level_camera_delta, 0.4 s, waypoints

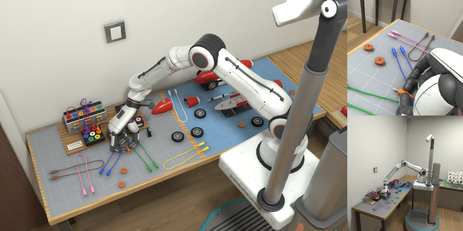R -204 1270 1001, 18 93 -31, -87 0 -50, 0, tips 25 56 153, 26 82 155, 9 63 90, -14 59 80, -30 60 72. Base. Camera 1269, -1 73 69, 100 1 0

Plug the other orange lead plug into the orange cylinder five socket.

R494449508504491517500t501508497i501493497m500501499r499502499l500499500 B500500500
